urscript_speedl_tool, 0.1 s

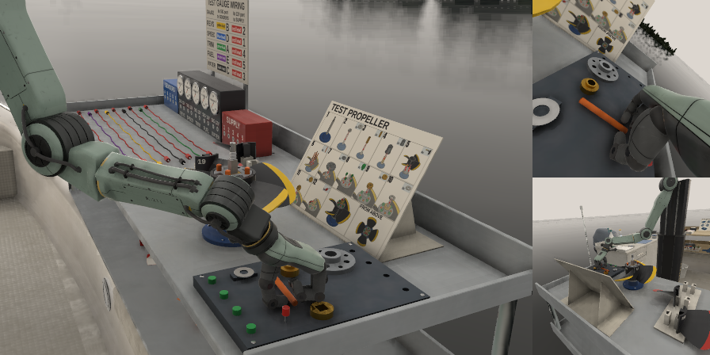R 58 567 920, 3 100 1, 93 -3 36, 11, tips 22 35 128, 23 77 130, 8 53 89, -13 48 80. Base. Camera 1466, 0 33 94, 100 -1 0

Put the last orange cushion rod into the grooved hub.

speedl(in_tool([0.000, 0.000, 0.000, 0.00, 0.00, 0.00]), a=5)
rq_move(243)
set_thumb([0.000, 0.011, 0.000])
set_index([0.000, -0.010, 0.000])
set_middle([0.000, 0.000, 0.000])
set_ring([0.000, 0.000, 0.000])
set_base([0.000, 0.000, 0.00])
